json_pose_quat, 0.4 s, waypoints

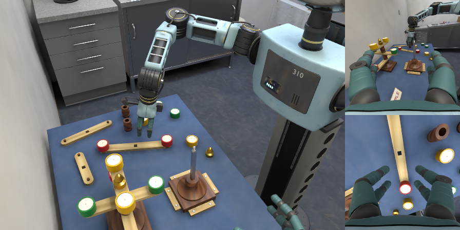R 500 -262 105, 10 -9 -99, -57 -82 2, 52, tips 19 -34 131, 19 34 131, -19 34 131, -19 -34 131. L 497 277 259, 16 -99 -7, -98 -15 -13, 112, tips 19 66 131, 19 -66 131, -19 -66 131, -19 66 131. Base. Camera 802 441 808, -39 -65 -65, -85 52 -1
{"right": {"position": [0.500, -0.262, 0.105], "rotation": [0.029, 0.953, -0.295, 0.061], "gripper": 0.052, "thumb": [0.019, -0.034, 0.131], "index": [0.019, 0.034, 0.131], "middle": [-0.019, 0.034, 0.131], "ring": [-0.019, -0.034, 0.131]}, "left": {"position": [0.497, 0.277, 0.259], "rotation": [0.407, 0.524, -0.511, 0.547], "gripper": 0.112, "thumb": [0.019, 0.066, 0.131], "index": [0.019, -0.066, 0.131], "middle": [-0.019, -0.066, 0.131], "ring": [-0.019, 0.066, 0.131]}, "base": [0.000, 0.000, 0.000]}

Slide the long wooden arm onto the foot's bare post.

{"right": {"position": [0.602, -0.309, 0.047], "rotation": [-0.003, 0.975, -0.221, 0.000], "gripper": 0.051, "index": [0.019, 0.033, 0.131], "middle": [-0.019, 0.035, 0.131]}, "left": {"position": [0.498, 0.278, 0.259], "rotation": [0.407, 0.523, -0.511, 0.547]}}
